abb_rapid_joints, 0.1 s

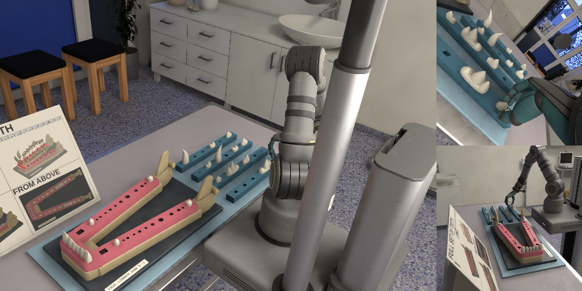R joints 51 27 -23 120 72 48 -128, 271 -319 856, 0 -1 -100, 100 0 0, 19, tips 13 24 104, 20 55 105, 5 56 105. Torso joints 537. Base. Camera -247 708 1608, 51 -67 -54, -77 -64 7
MoveAbsJ [50.7,27.1,-23.4,120.0,71.7,48.0,-128.1], vmax, fine, tool0;
g_MoveTo 19.2;
Set_thumb [12.6,23.6,104.5];
Set_index [19.7,55.0,105.4];
Set_middle [5.1,55.8,105.0];
Set_torso [536.5];
Set_base [0.0,0.0,0.0];

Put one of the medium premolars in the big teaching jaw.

MoveAbsJ [51.0,27.9,-23.1,119.8,72.5,47.8,-129.0], vmax, fine, tool0;
g_MoveTo 11.3;
Set_thumb [12.6,28.6,104.5];
Set_index [19.7,50.0,105.4];
Set_middle [5.1,51.8,105.0];
